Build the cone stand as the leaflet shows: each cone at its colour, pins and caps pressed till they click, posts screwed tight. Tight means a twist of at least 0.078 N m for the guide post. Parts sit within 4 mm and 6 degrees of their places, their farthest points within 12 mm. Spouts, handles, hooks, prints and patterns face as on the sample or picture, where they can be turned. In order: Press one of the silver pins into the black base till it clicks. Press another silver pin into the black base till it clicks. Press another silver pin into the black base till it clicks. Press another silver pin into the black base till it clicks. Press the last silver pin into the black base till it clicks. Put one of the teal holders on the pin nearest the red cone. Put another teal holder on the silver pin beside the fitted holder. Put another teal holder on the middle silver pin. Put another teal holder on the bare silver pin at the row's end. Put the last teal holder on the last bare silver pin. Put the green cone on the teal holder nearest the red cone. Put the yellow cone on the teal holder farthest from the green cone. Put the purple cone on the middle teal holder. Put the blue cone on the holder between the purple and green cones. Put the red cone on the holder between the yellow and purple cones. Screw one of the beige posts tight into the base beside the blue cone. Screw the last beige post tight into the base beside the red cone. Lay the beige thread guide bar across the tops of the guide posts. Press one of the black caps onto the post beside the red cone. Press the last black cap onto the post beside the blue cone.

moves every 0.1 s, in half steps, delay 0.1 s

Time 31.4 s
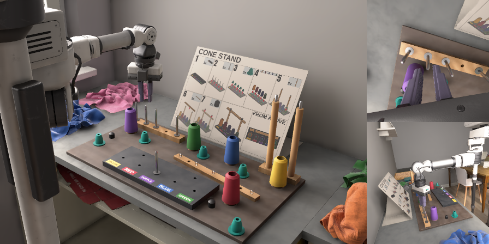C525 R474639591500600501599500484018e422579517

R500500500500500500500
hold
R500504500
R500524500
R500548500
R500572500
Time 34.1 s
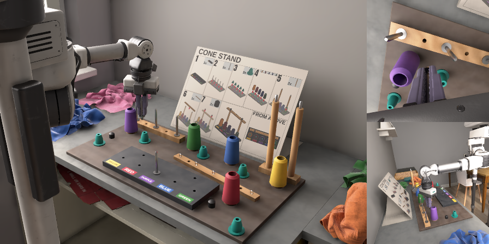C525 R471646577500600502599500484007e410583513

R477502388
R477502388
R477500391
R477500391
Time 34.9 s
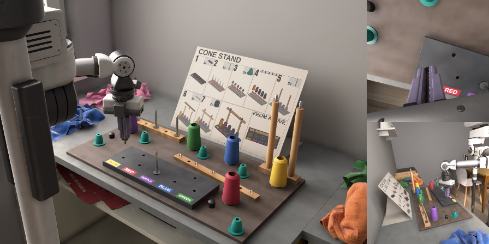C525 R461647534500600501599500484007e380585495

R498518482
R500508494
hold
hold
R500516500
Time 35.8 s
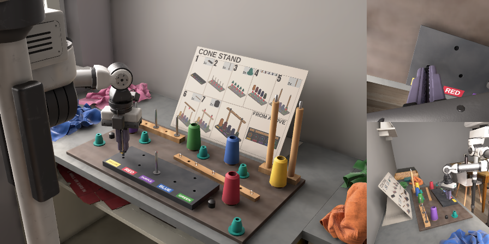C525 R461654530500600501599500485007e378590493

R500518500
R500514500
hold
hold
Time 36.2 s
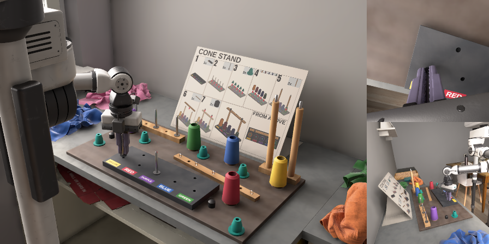C525 R461657530500600501599500484007e379591492

R500520500
R500526500
R500534500
R500540500
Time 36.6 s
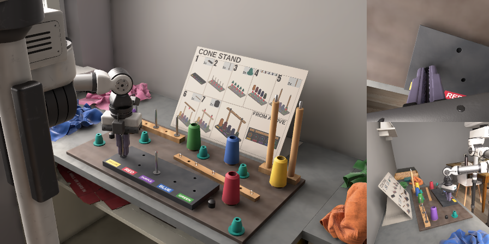C525 R461658530500600501599500484007e379591492

R500540500e502526494
Re501518496
hold
hold
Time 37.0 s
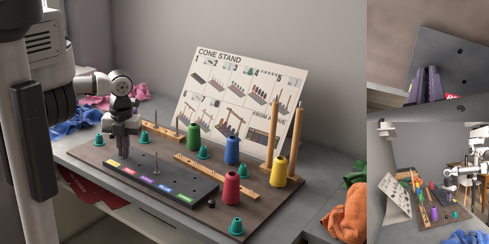C525 R460659530500600501599500485007e379592492

R500516500
R500504500500500500511
R500502500
hold
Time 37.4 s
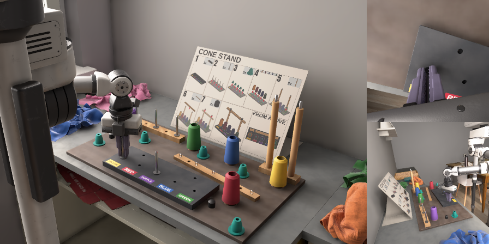C525 R460659530500600501599500485007e379592492

hold
hold
hold
R500496500
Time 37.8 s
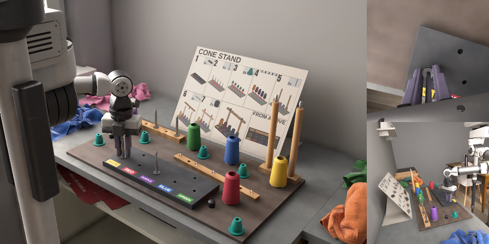C525 R461659530500600501599500485018e379592492

R500480500500494500500
R499460501500484500500
R498434506500456500500e496482502
R494414513500430500500e496480502
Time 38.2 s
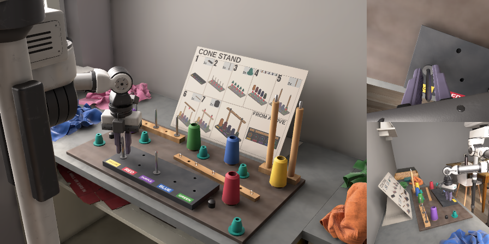C525 R460655530500600501599500490018e378590492

R488406529500416500500e500476506
R479412548499410501500
R470434567499410499500
R462458582500410500500
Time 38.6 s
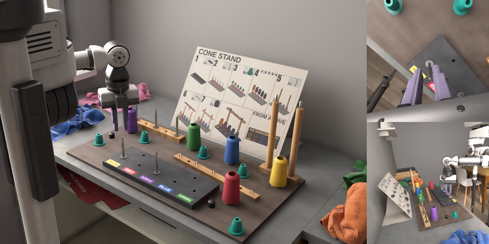C525 R458637536500600501590500544018e378585493

R462480594500412500500
R469492601500416500500
R483498606500418500500
R498500608501418501500
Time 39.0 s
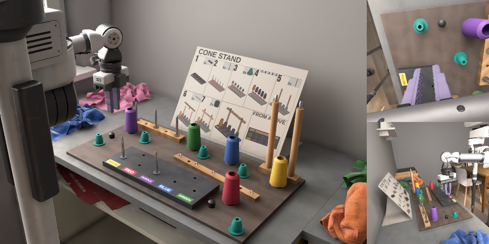C525 R451631554500600500547500588018e381581497

R516502608501418501500
R529502606501418501500e584500550
R541502604501418501500
R548504596503418500500
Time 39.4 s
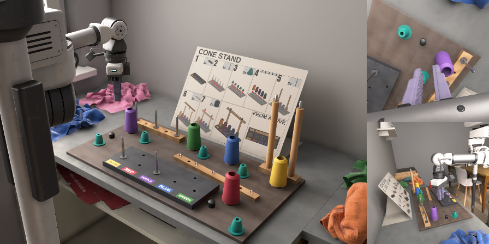C525 R453630576500600500489501599018e396580507

R549518586504420501500
R541532571503424503500
R528542547501440501500
R514542523503456500500
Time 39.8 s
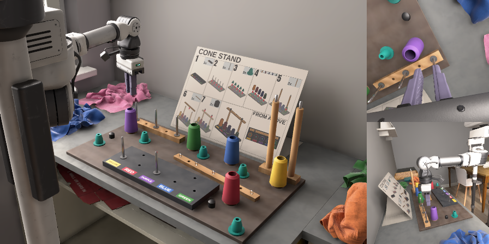C525 R462633594501600500437501577018e417579515

R503528508503476500500
hold
R500502500
hold
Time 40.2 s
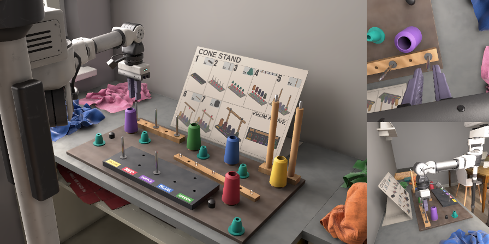C525 R464639597501600500422500563018e422581516

hold
hold
R500522500
R500548500500502500500
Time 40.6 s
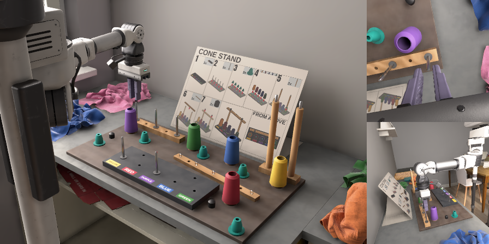C525 R464639597501600501422500563018e422582516

R500574500
R500582500
R500572500
R500550500501500501482
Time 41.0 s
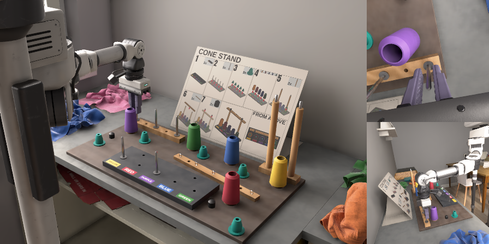C525 R463654597501600500423500563018e423588516

R500524500
R500508500500500500500
R500500500
hold
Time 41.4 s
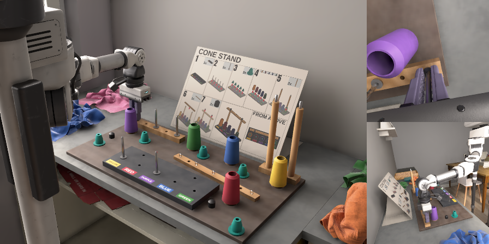C525 R463659597500600501423500564007e425591515

hold
R500496500
R500482500
R501464499500506500500
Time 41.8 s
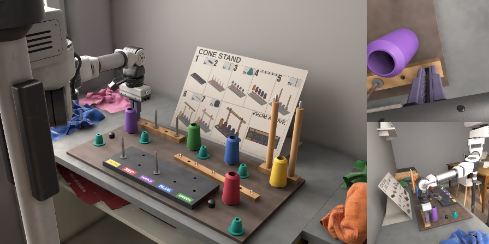C525 R464659597500600501423500564006e425591515

R509448484500528500500
R521442468500552500500
R536458438500572500500
R549480415499582499500
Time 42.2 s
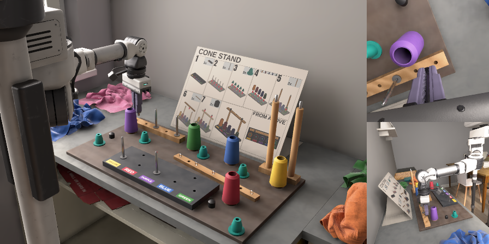C525 R466648593500600501441499581006e420587515

R554498398497584500500e452512484
R550504392497582500500e458514484
R542506387497582500500e459516483
R530506385499580499500
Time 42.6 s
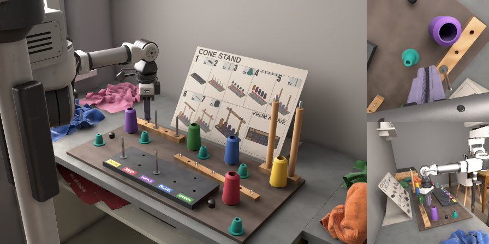C525 R477647572500600501497499600006e409588512

R519506383499580499500
R509506382497580500500
R496506381499580501500
R486506383499580501500
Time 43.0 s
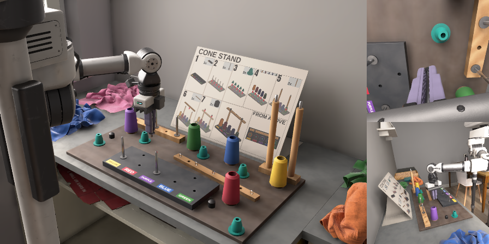C525 R480648548500600501552499586006e400589508

R475506387497578500500
R471506394497572500500e447500466
R477506415499556499500e459502471
R484504440497540500500e473498482
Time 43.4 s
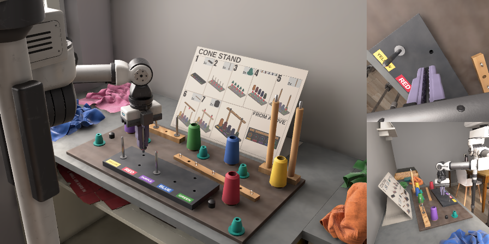C525 R475650525500600501588499547006e389588501

R490502469499520501500e487498491
hold
hold
R501500501500500500500
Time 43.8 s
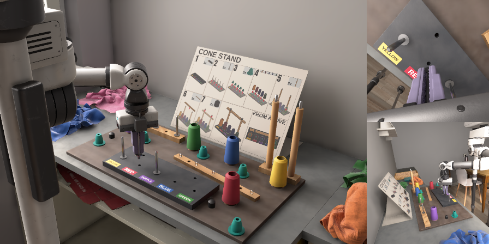C525 R473650519500600501593500535006e385588499

R501502501
R501514501
R500528500
R501530499
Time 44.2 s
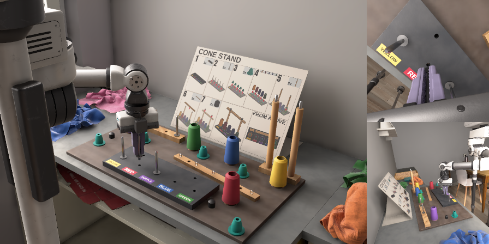C525 R473652519500600501594500535006e385589499

R500526500
R500520500
R500518500
R500512500
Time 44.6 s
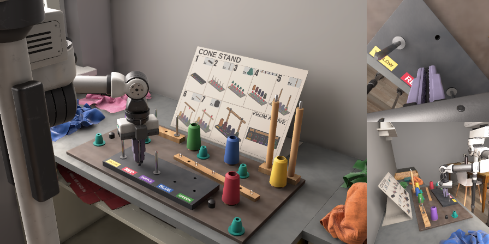C525 R473657519500600501594500535006e386591498

hold
R500510500
hold
R500512500
R500520500
R500528500
R500532500
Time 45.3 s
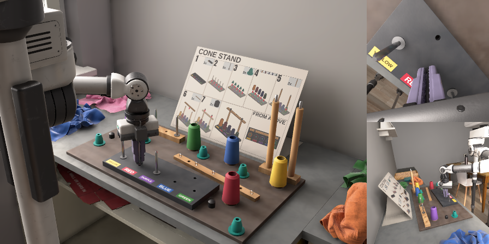C525 R473658519500600501594500535006e386591498

R500538500
R500538500
hold
hold
R500516500
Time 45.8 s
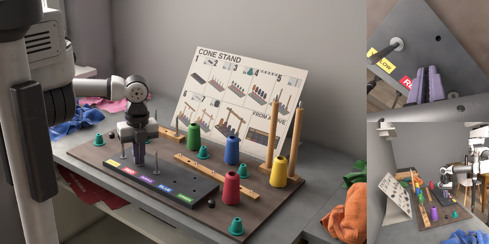C525 R473659519500600501594499535006e386592498

R500504500500500500512e500506497
R500502500
hold
hold
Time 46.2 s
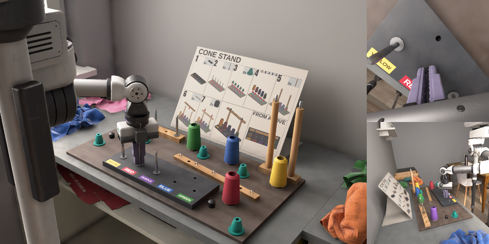C525 R473659519500600501594499535007e386593498

hold
R500500500
R500496500
R500480500500502500500
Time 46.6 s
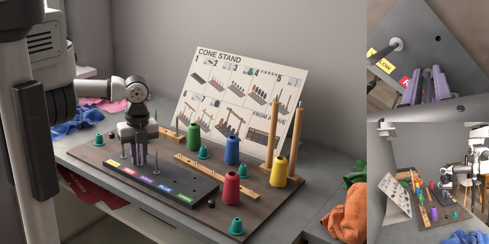C525 R473659519500600501594499535018e386593498

R498462506500508500500
R490452529500516500500
R482454553500524500500
R475464582500530500500e499474504
